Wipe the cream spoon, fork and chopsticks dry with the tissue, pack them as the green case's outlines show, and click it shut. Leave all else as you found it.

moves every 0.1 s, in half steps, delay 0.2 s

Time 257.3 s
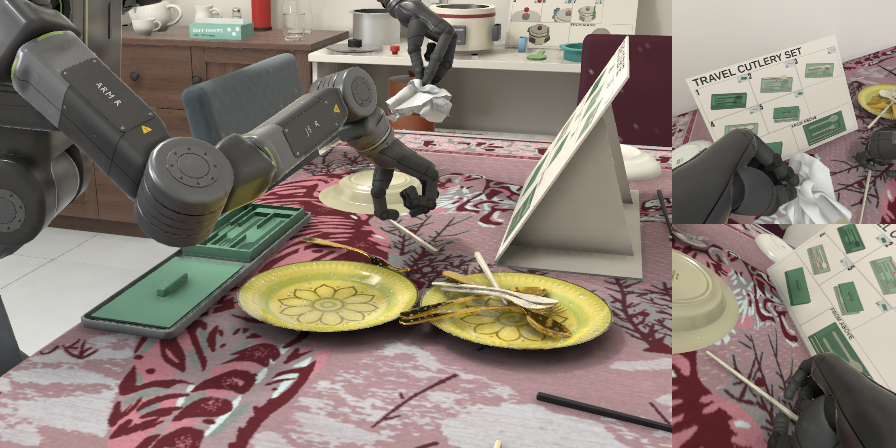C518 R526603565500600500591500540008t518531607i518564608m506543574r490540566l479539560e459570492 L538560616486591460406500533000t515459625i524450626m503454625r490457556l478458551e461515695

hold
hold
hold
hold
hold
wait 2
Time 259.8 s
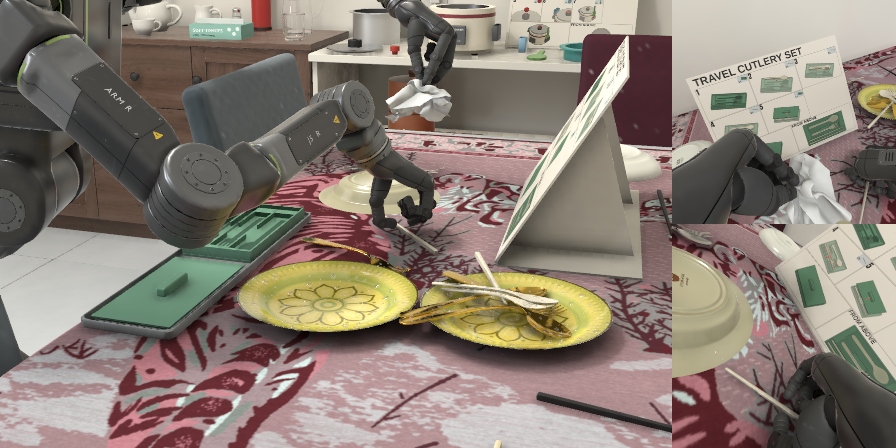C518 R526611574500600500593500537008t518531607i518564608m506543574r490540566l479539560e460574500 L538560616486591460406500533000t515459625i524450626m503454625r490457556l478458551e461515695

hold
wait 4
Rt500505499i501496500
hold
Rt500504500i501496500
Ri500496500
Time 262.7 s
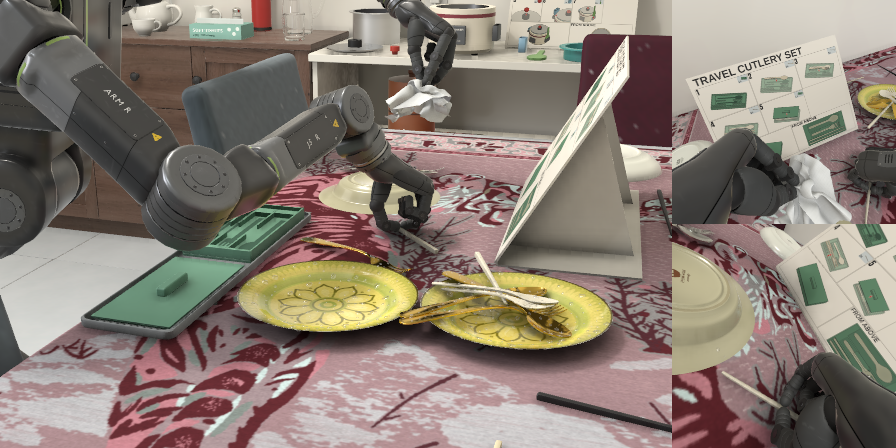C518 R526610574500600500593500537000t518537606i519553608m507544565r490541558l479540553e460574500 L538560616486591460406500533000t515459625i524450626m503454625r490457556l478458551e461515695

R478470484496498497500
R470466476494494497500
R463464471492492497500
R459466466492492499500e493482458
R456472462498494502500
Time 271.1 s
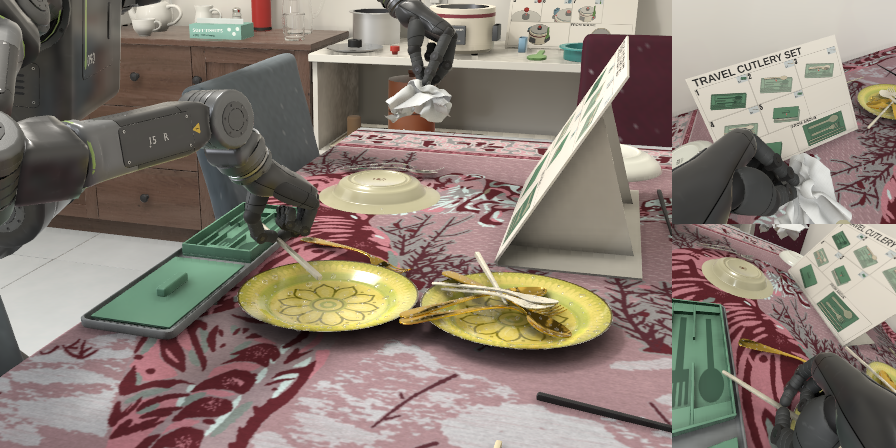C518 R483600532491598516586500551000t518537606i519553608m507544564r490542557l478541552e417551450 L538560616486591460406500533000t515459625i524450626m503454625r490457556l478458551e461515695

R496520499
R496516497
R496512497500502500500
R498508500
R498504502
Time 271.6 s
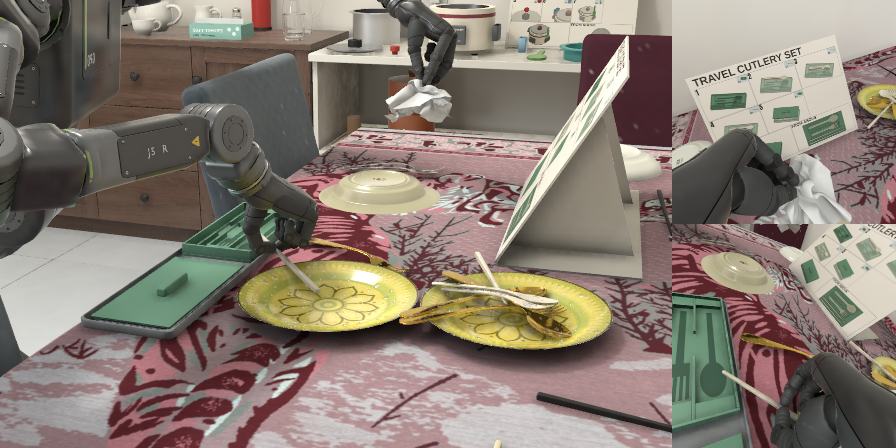C518 R482604532490598517587501550000t518537606i519553608m507544564r490542557l478541552e416552450 L538560616486591460406500533000t515459625i524450626m503454625r490457556l478458551e461515695

hold
hold
hold
hold
Rt501503499r500501500
Rt500501500i500498499
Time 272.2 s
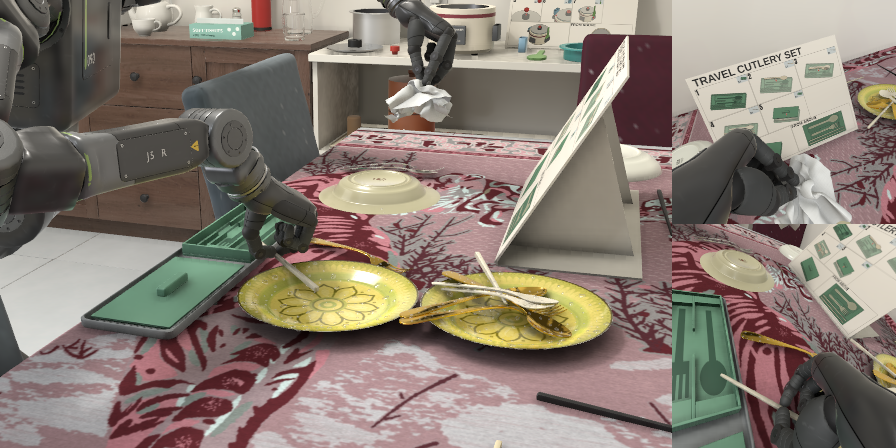C518 R482605532490598517587501550000t518537607i519553608m507544564r490542557l478541552e416552451 L538560616486591460406500533000t515459625i524450626m503454625r490457556l478458551e461515695

Rt499500500i500501500r500499500
Rt500499500r500499500
Rt500498500i500502500
Rt500495500i499506500m500500502r500500502l500500502
Rt500495500i499508500m500499506r500499504
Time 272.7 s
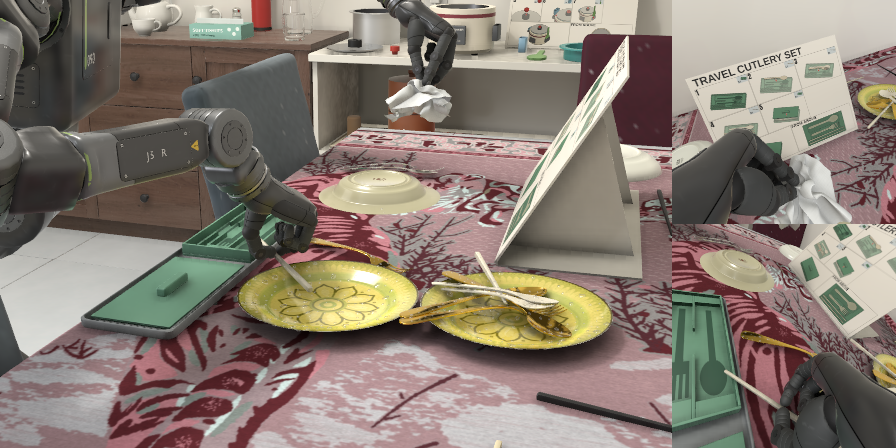C518 R482605532490598517587501550000t518536607i519554608m507544564r490541557l478541552e416552451 L538560616486591460406500533000t515459625i524450626m503454625r490457556l478458551e461515695

Rt500497500m500500506l501497503
Rm500500506l501498503
Rm500500504r500500502l501499503
Rm500500503r500500502l501499502
Rr500500502l500500502
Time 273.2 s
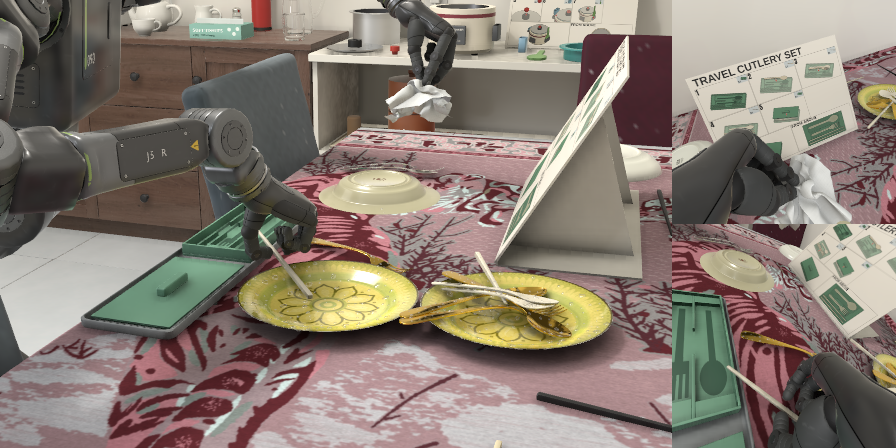C518 R482605532490598517587501550006t518532607i518562608m507544572r490540562l479539556e416552451 L538560616486591460406500533000t515459625i524450626m503454625r490457556l478458551e461515695

Rr500500502l500500502
Rr500500502
Rr500500502
Rl500500501
hold
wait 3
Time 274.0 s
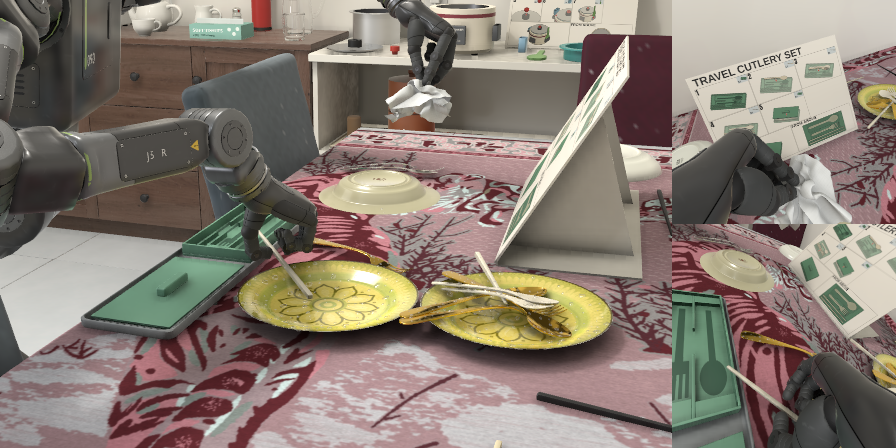C518 R482605532490598517587501550006t518532607i518562608m507544574r490540566l478539559e416552451 L538560616486591460406500533000t515459625i524450626m503454625r490457556l478458551e461515695

hold
hold
hold
hold
hold
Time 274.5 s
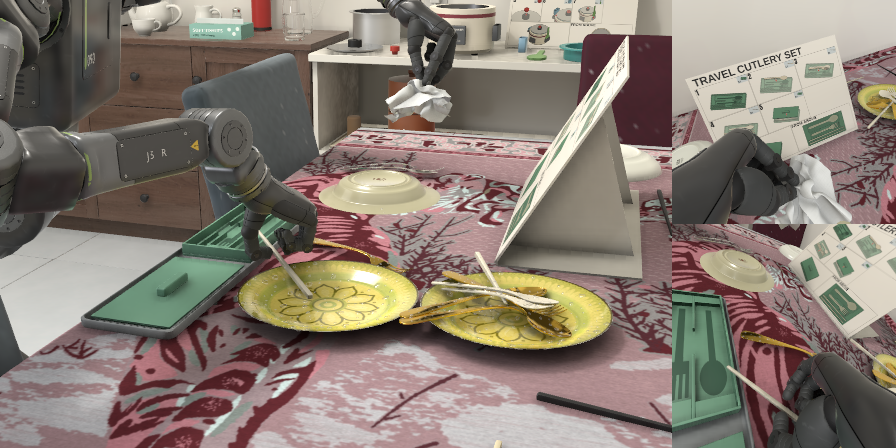C518 R482605532490598517587501550006t518532607i518562608m507544574r490540566l478539560e416552451 L538560616486591460406500533000t515459625i524450626m503454625r490457556l478458551e461515695

hold
hold
hold
hold
hold
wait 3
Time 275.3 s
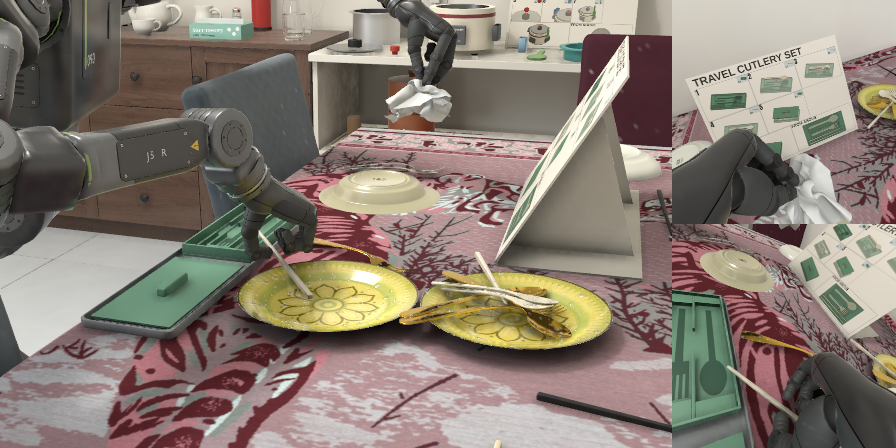C518 R482605532490598517587501550006t518532607i518562608m507544574r490540566l478539560e416552451 L538560616486591460406500533000t515459625i524450626m503454625r490457556l478458551e461515695

hold
hold
hold
hold
hold
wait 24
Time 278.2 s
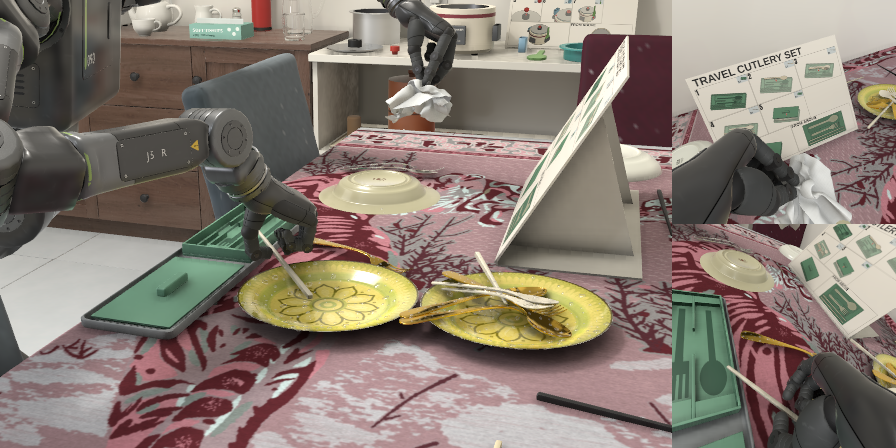C518 R482605532490598517587501550006t518532607i518562608m507544574r490540566l478539560e416552451 L538560616486591460406500533000t515459625i524450626m503454625r490457556l478458551e461515695

hold
hold
hold
hold
hold
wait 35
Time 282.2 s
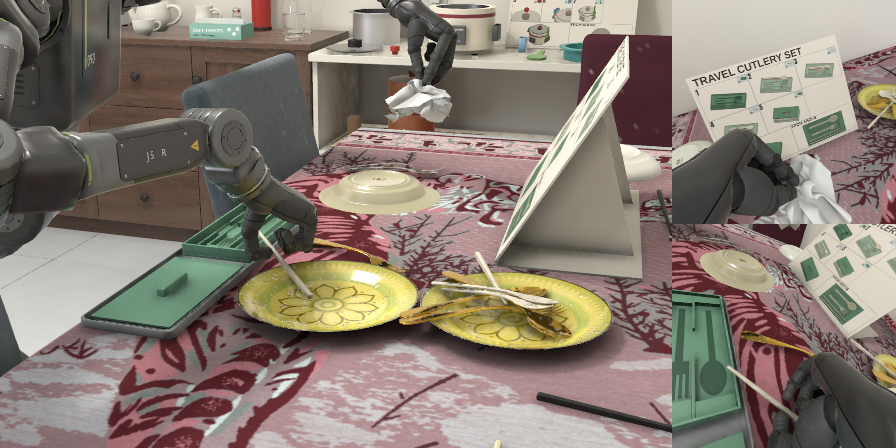C518 R482605532490598517587501550006t518532607i518562608m507544574r490540566l478539560e416552451 L538560616486591460406500533000t515459625i524450626m503454625r490457556l478458551e461515695

hold
hold
hold
hold
hold
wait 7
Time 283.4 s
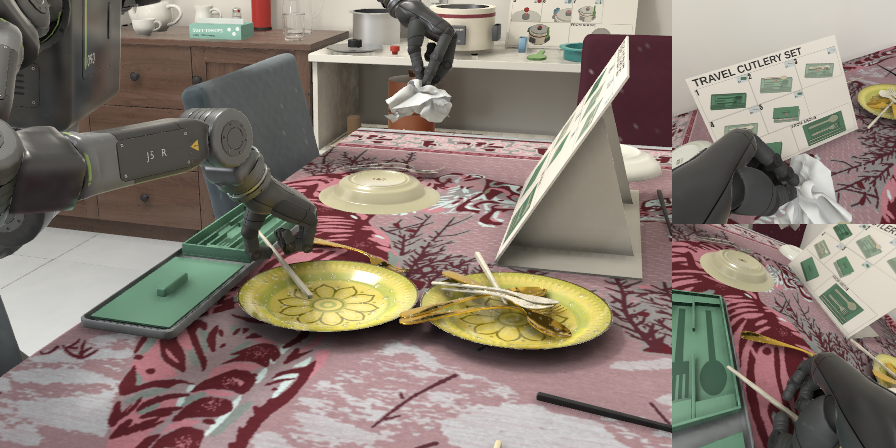C518 R482605532490598517587501550006t518532607i518562608m507544574r490540566l478539560e416552451 L538560616486591460406500533000t515459625i524450626m503454625r490457556l478458551e461515695

hold
R494498509497500506500
R489496518494502509500
R484496523494502511500
R484494522494502513500
R489494518491500517500
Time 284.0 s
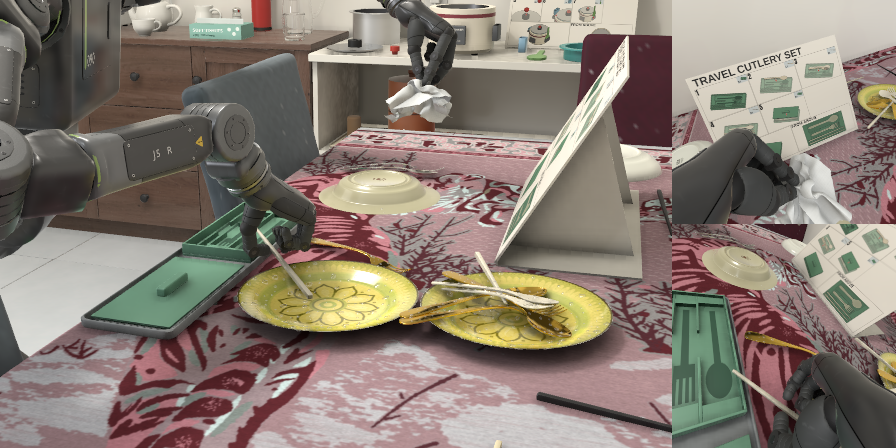C518 R480605535484598514587507549006t518532607i518562608m507544574r490540566l478539560e419555453 L538560616486591460406500533000t515459625i524450626m503454625r490457556l478458551e461515695

R491496515489500518500
R495498507488496524500
R498498502486494530500
R500498502484492532500
R500498502484492532500
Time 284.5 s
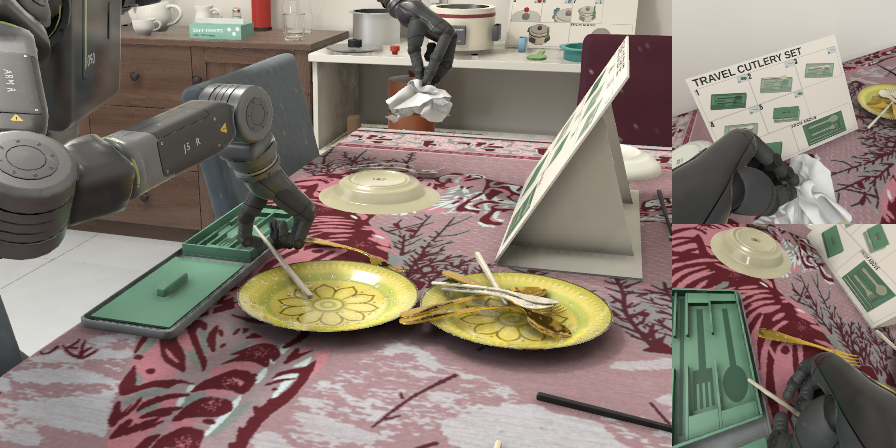C518 R478604537465594504583529549006t518532607i518562608m507544574r490540566l478539560e430560459 L538560616486591460406500533000t515459625i524450626m503454625r490457556l478458551e461515695

R500498502483492529500
R500498500483494529500
R500498502484494532500
R500498502484492532500
R500498502485492530500e548496537
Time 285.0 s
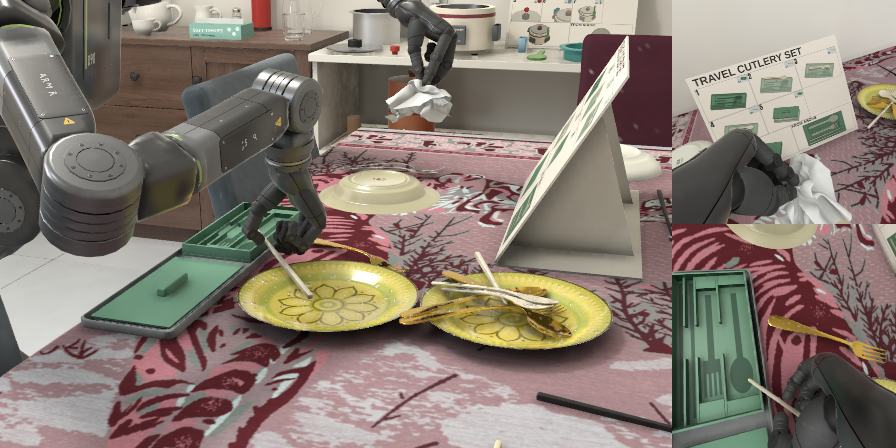C518 R477604537441580488567557547006t518532607i518562608m507544574r490540566l478539560e443563468 L538560616486591460406500533000t515459625i524450626m503454625r490457556l478458551e461515695

R500500500485492530500e547486533
R500500500485492530500e547478531
R498500500485494530500e545478530
R498498500491496519500
hold
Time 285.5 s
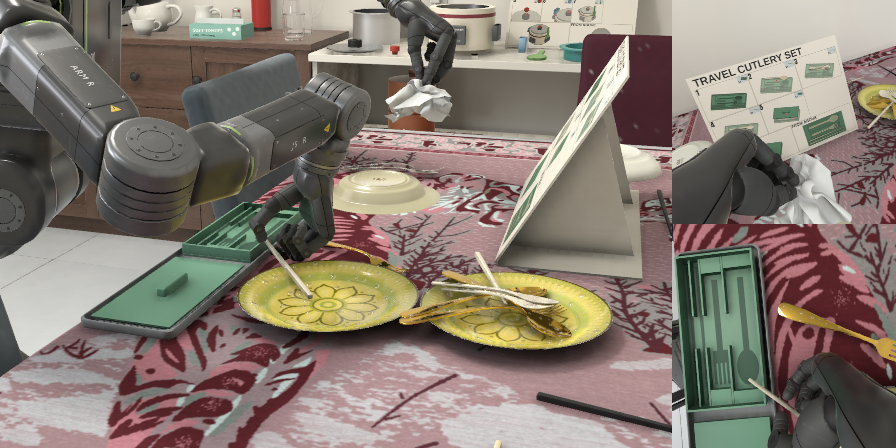C518 R476603536422557474545579541006t518532607i518562608m507544574r490540566l478539560e456559477 L538560616486591460406500533000t515459625i524450626m503454625r490457556l478458551e461515695

hold
hold
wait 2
L498498500
hold
hold
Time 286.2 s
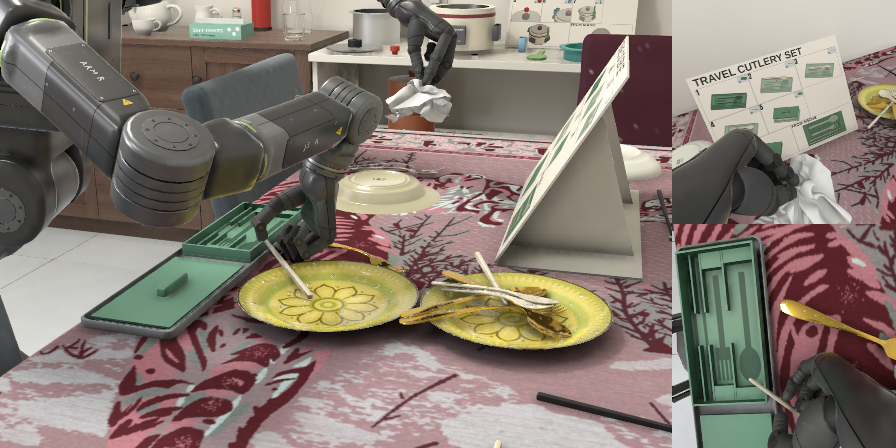C518 R476603536421555472542581541006t518532607i518562608m507544574r490540566l478539560e457559477 L538560616486591460406500533000t515459625i524450626m503454625r490457556l478458551e461515695

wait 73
R498502500e502494500
R496504499e502490498
R496502499e502492498
hold
hold
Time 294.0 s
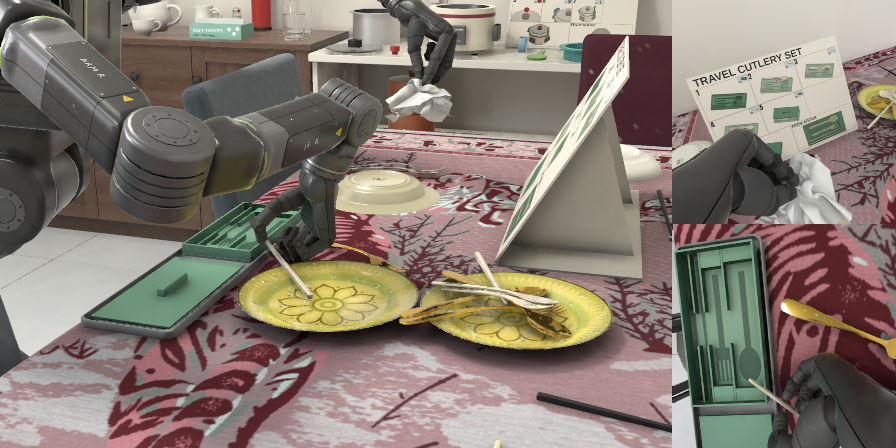C518 R476604536421555472542581541006t518532607i518562608m507544574r490540566l478539560e457558477 L538560616486591460406500533000t515459625i524450626m503454625r490457556l478458551e461515695

hold
hold
hold
hold
R498498498
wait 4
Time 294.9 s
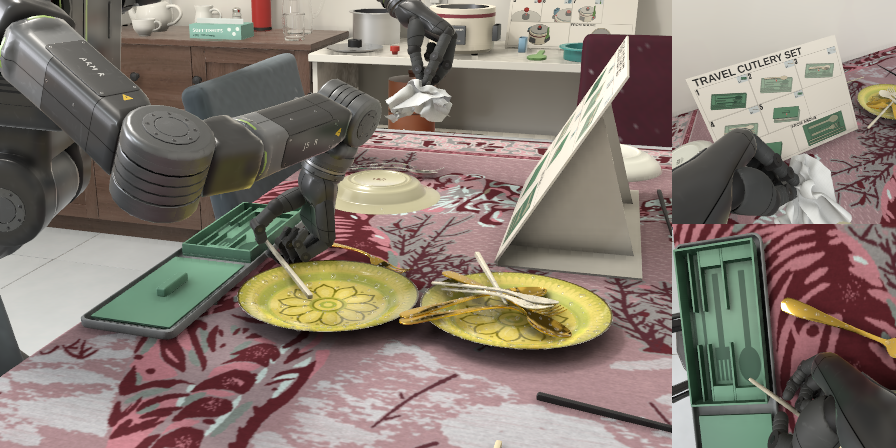C518 R476604536421555472542581541006t518532607i518562608m507544574r490540566l478539560e457557477 L538560616486591460406500533000t515459625i524450626m503454625r490457556l478458551e461515695

hold
Rt499504500i500495500
Rt499505500
Rt500504500i501495500
Ri501495500
Rt500501500i500495500
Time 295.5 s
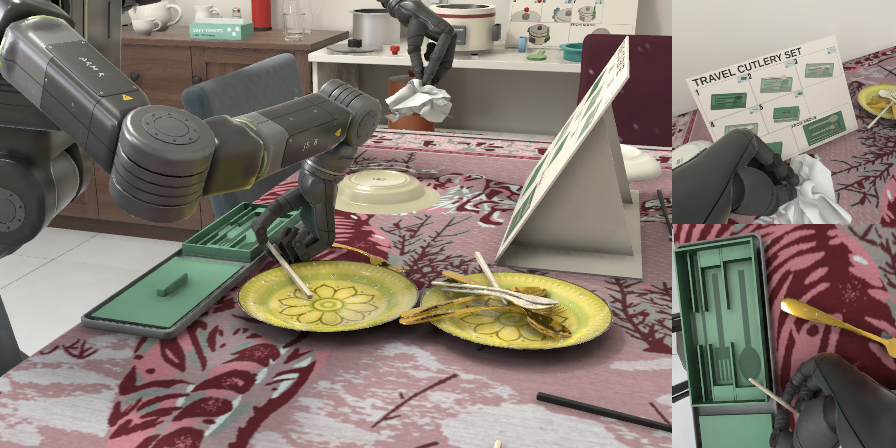C518 R476604536421555472542581541000t517536607i518558608m507544574r490540566l478539560e457557477 L538560616486591460406500533000t515459625i524450626m503454625r490457556l478458551e461515695

Rt500501500i500495500
Rt500502499i500496499
Rt500500498i500498498
Rt501502497i501497497m500500498r500500498l501501498
Rt501505497i501495497m500500497r500500497
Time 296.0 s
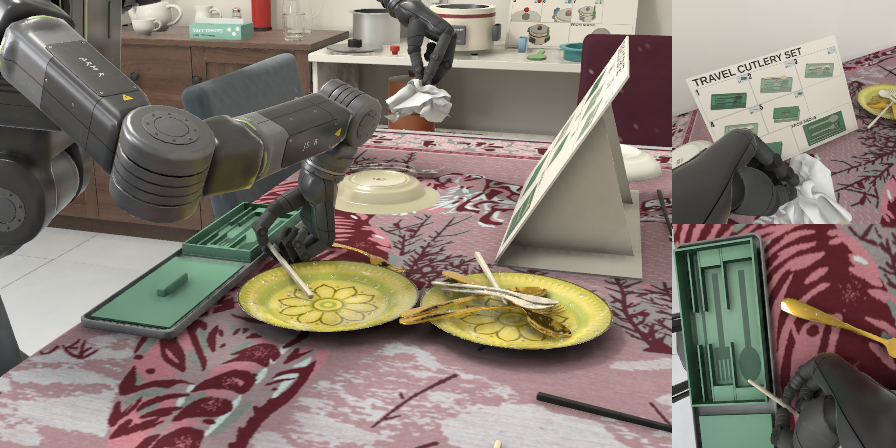C518 R476604536421555472542581541000t517537607i519553608m507544574r490540566l478539560e457557477 L538560616486591460406500533000t515459625i524450626m503454625r490457556l478458551e461515695

Ri501494497m500500497l501501497
Rm500500497r500500497
Rt500504499i501496499m500500497r500500497l500500498
Rt500505498m500500497l500500498
Ri501496498m500500497r500500497l500500498
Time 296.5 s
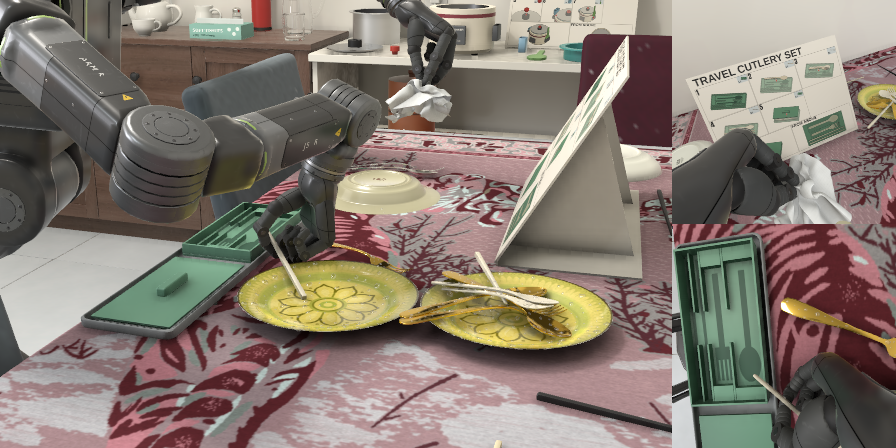C518 R476604536421555472542581541000t518539605i520549606m507544569r490540562l479540556e457557477 L538560616486591460406500533000t515459625i524450626m503454625r490457556l478458551e461515695

Rt500506498m500500497l500501498
Rm500500497r500501497l500501498
Rm500500497l500501498
R498494500t501506497m500501498r500501498l500501498
R498486500m500501498r500501498l500501498e507488497
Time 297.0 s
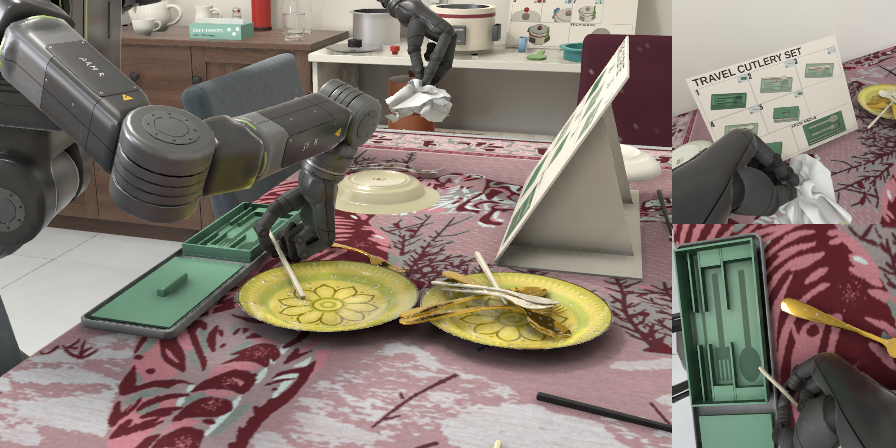C518 R476604536421555472542581541000t517540606i521550607m507544564r490541558l478541553e457557477 L538560616486591460406500533000t515459625i524450626m503454625r490457556l478458551e461515695

R500480502t500501499i499499499r500501499e509478496
R503478505500502498500m500500502r500501501l501499501e511476496
R509474508504502491500t500500499i499500499m500499503r500500502l501499502
R514470511509504483500m500499504r500500503l501499503
R518464515512506478500
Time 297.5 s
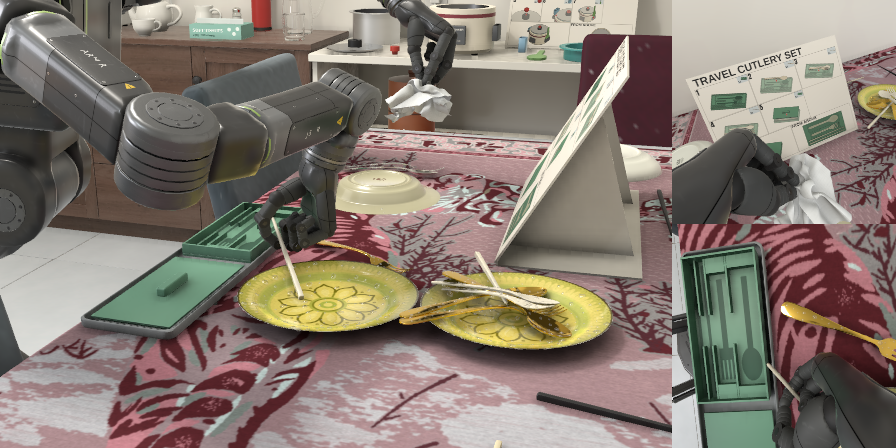C518 R477600537422557473545580541000t517539606i519551607m507544564r490542558l479541552e458553476 L538560616486591460406500533000t515459625i524450626m503454625r490457556l478458551e461515695

R519464518512506476500i501499500m500500502
R514474513507504483500r500500501
R505488505503502492500t501502500
Ri500498500
R498498500
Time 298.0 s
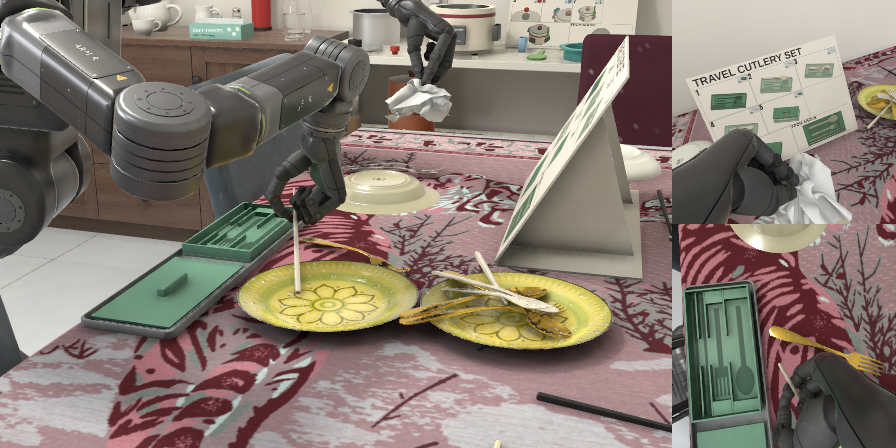C518 R481593541432571481558568545000t517539605i520551607m507544567r490542560l479541554e458551473 L538560616486591460406500533000t515459625i524450626m503454625r490457556l478458551e461515695

hold
Ri500498499
hold
hold
hold
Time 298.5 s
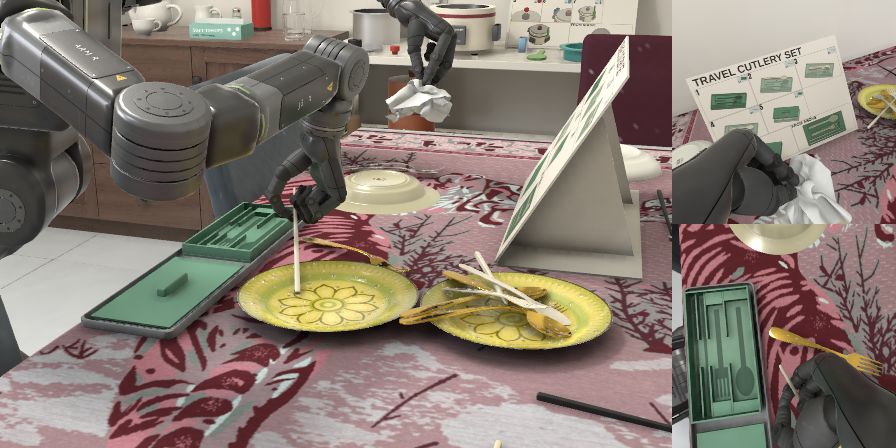C518 R481593541432571481558568545000t517539606i520551608m507544567r490542560l479541554e458551473 L538560616486591460406500533000t515459625i524450626m503454625r490457556l478458551e461515695

hold
hold
hold
hold
hold
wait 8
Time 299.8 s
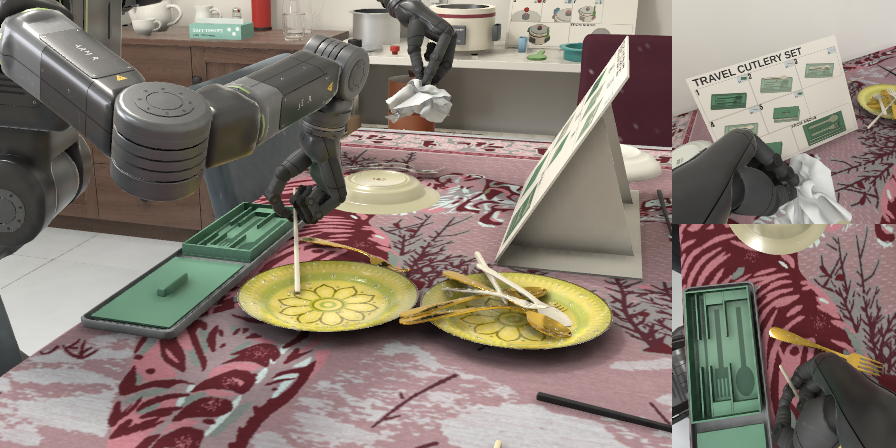C518 R481593541432571481558568545000t517539606i520551608m507544567r490542560l479541554e458551473 L538560616486591460406500533000t515459625i524450626m503454625r490457556l478458551e461515695

hold
hold
hold
hold
hold
hold
hold
hold
hold
hold
Ri500499499
hold
hold
hold
hold
hold
hold
hold
hold
hold
hold
hold
Ri500498499
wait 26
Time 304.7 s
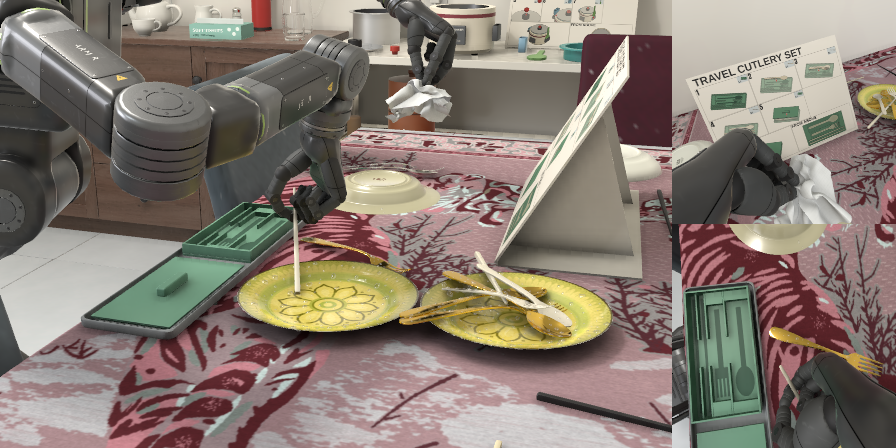C518 R481593541432571481558568545000t517539606i519551607m507544567r490542560l479541554e458551473 L538560616486591460406500533000t515459625i524450626m503454625r490457556l478458551e461515695

hold
hold
hold
Rt500501499
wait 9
Rt500502499
hold
hold
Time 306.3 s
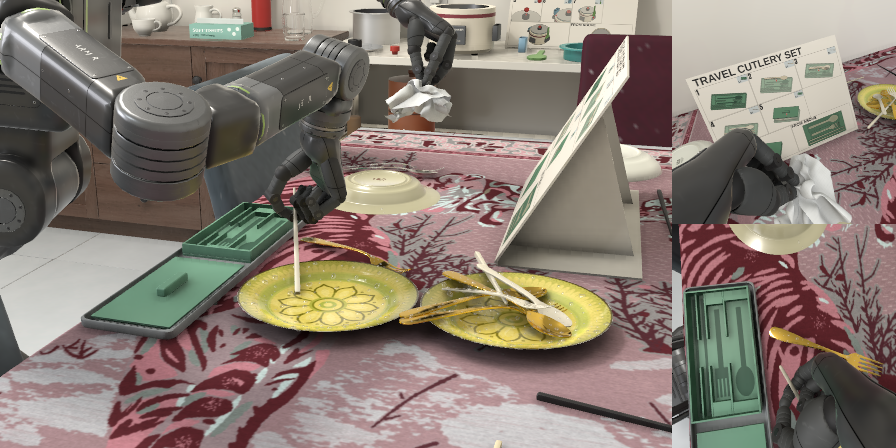C518 R481593541432571481558568545000t517539606i519551607m507544567r490542560l479541554e458551473 L538560616486591460406500533000t515459625i524450626m503454625r490457556l478458551e461515695

hold
hold
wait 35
R491508494497498508500
R484520489494496513500
R482526487491496517500
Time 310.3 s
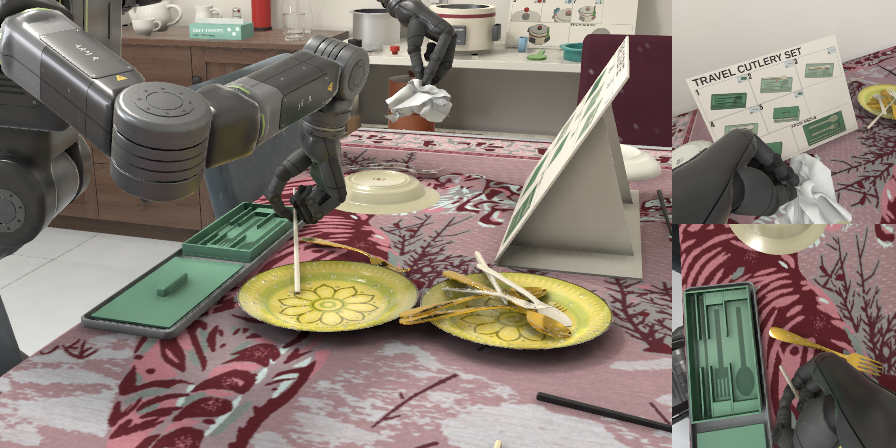C518 R481594540430569480556570545000t517539606i519550607m507544567r490542560l479541554e458551473 L538560616486591460406500533000t515459625i524450626m503454625r490457556l478458551e461515695

R482524485491496517500
R484522487491496517500
R486520489491496515500
R491518492
R493514495
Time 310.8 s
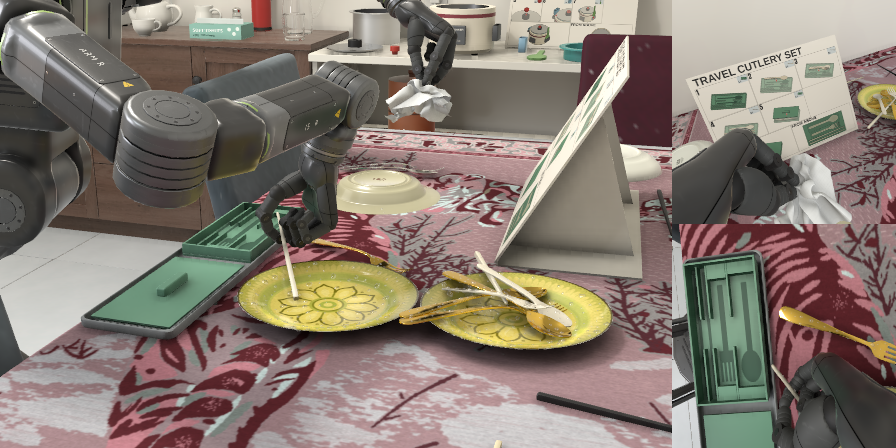C518 R477600537422556473544580541000t517539606i519551607m507544567r490542560l479541554e458554476 L538560616486591460406500533000t515459625i524450626m503454625r490457556l478458551e461515695

R496512497500500500500
R498512500
hold
hold
R498498500
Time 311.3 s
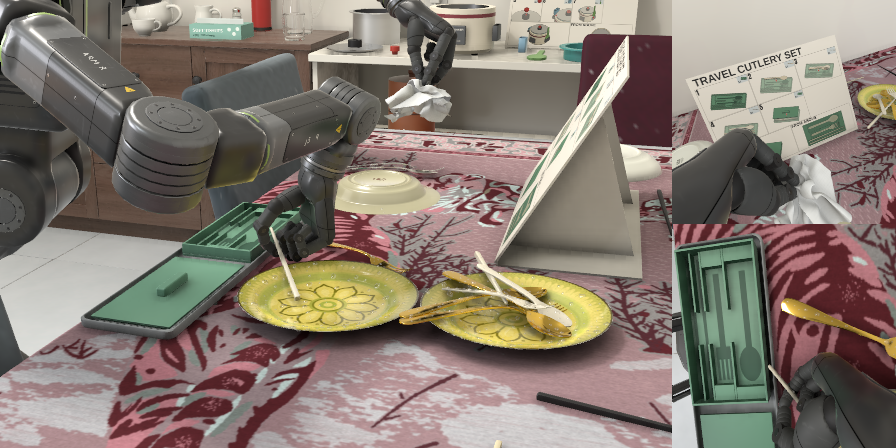C518 R476604536421555472542581540000t517539606i519550607m507544567r490542560l479541554e458555476 L538560616486591460406500533000t515459625i524450626m503454625r490457556l478458551e461515695

hold
hold
hold
hold
Rt501500500i500501500m499500502r500499501l500499501
Rt501495501i499508500m499499503r500500502l501498503
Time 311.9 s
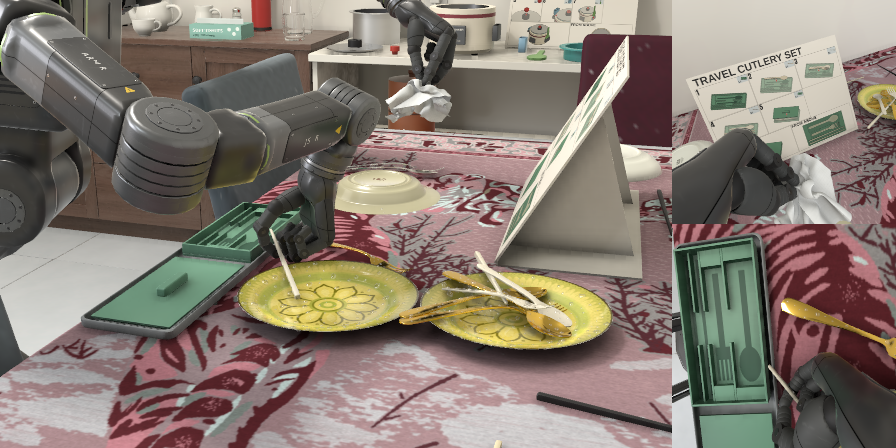C518 R476604536421555472542581540000t517539606i519550607m507544567r490542560l479541554e458555476 L538560616486591460406500533000t515459625i524450626m503454625r490457556l478458551e461515695

Rt500490502i498514500m500500505r499501503l500499504
Rt500490500i498513500m500500505r499501503l500499504
Rt500494500m500500503r500500502l500500502
Rm500500503l500500502
Rm500500501r500499501
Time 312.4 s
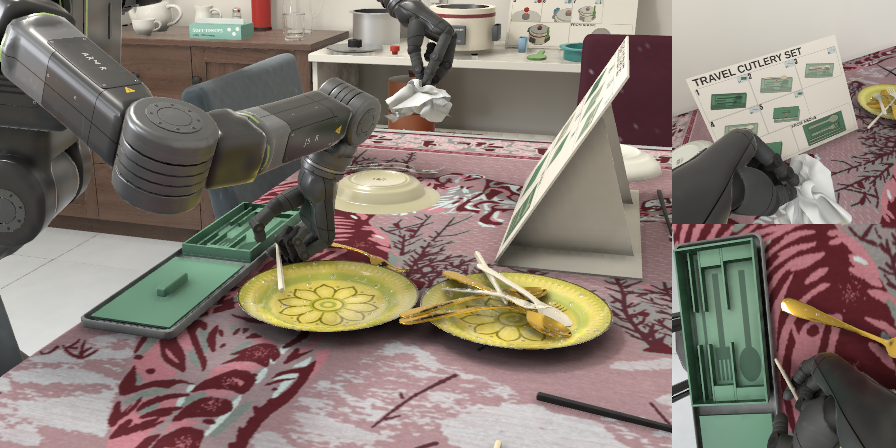C518 R476604536421555472542581540010t518529606i518565608m506543573r490542564l479539559e458555476 L538560616486591460406500533000t515459625i524450626m503454625r490457556l478458551e461515695

hold
Rr500499501
Rr500499501
hold
hold
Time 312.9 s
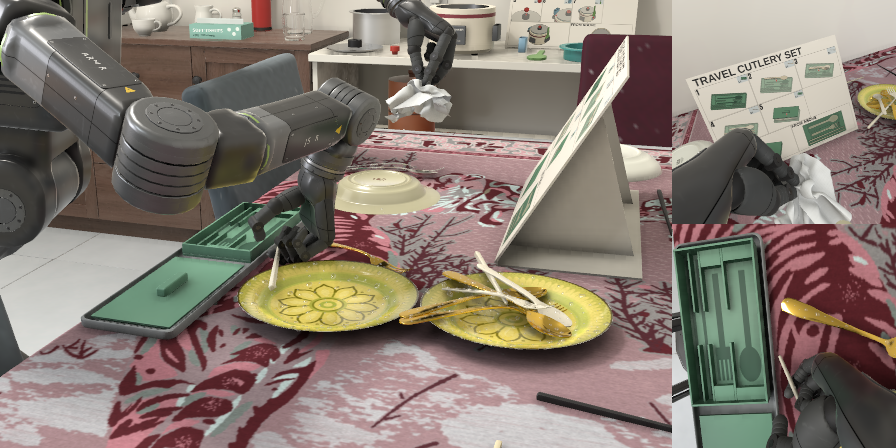C518 R476604536421555472542581540011t518529607i517566608m506543574r490540565l478539560e458555476 L538560616486591460406500533000t515459625i524450626m503454625r490457556l478458551e461515695

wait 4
Rm499501500
hold
hold
hold
Rm500500501
hold
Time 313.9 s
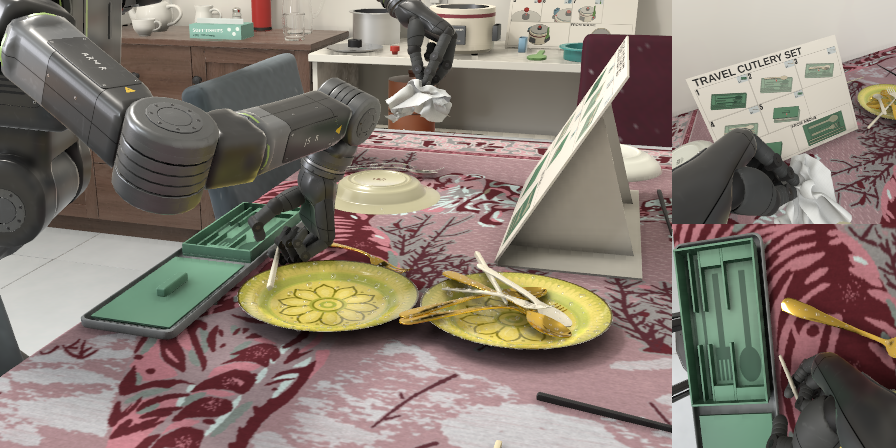C518 R476604536421555472542581540011t518528607i517566608m506544574r490540566l478539560e458555476 L538560616486591460406500533000t515459625i524450626m503454625r490457556l478458551e461515695

hold
hold
Rm501500500
hold
hold
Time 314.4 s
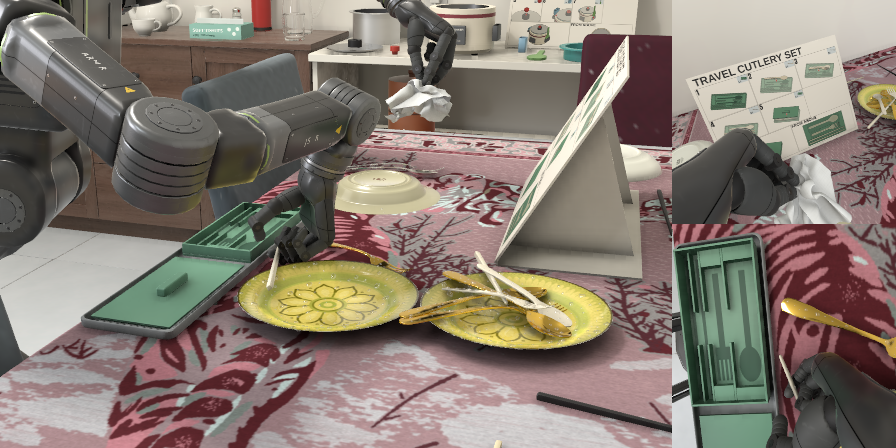C518 R476604536421555472542581540011t518528607i517566608m506544574r490540566l478539560e458555476 L538560616486591460406500533000t515459625i524450626m503454625r490457556l478458551e461515695

hold
hold
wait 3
Rm499499500
hold
hold
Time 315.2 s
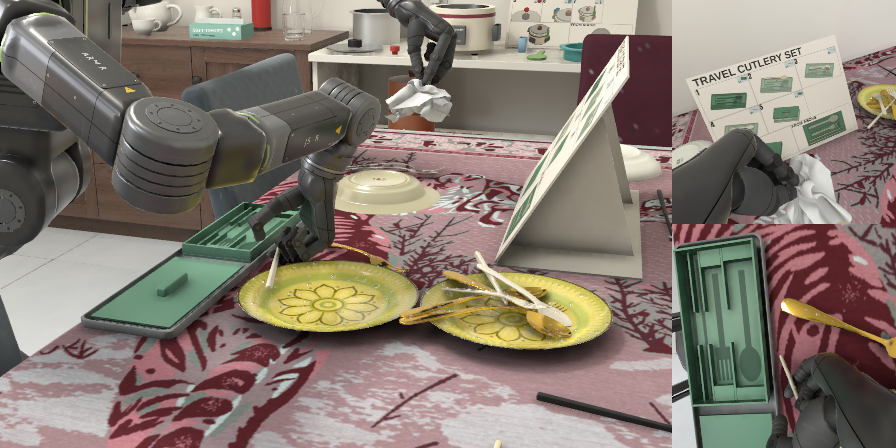C518 R476604536421555472542581540011t518528607i517566608m507544574r490540566l478539560e458555476 L538560616486591460406500533000t515459625i524450626m503454625r490457556l478458551e461515695

hold
hold
Rm500501500
hold
hold
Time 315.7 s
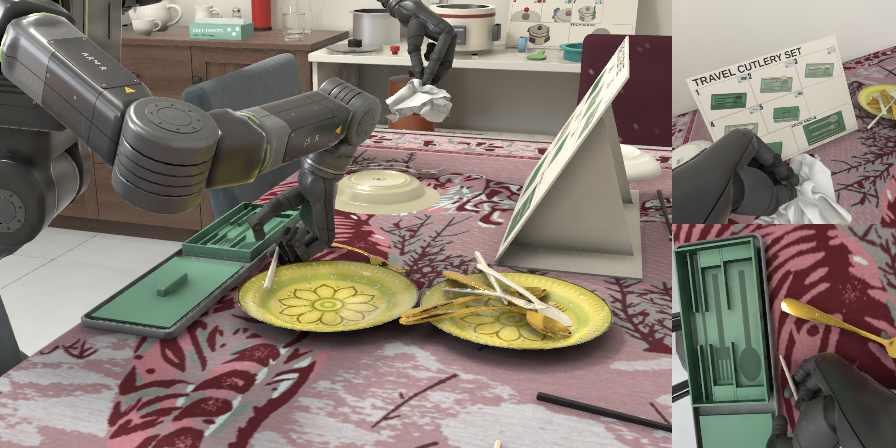C518 R476604536421555472542581540011t518528607i517566608m506543574r490540566l478539560e458555476 L538560616486591460406500533000t515459625i524450626m503454625r490457556l478458551e461515695

hold
hold
hold
hold
hold
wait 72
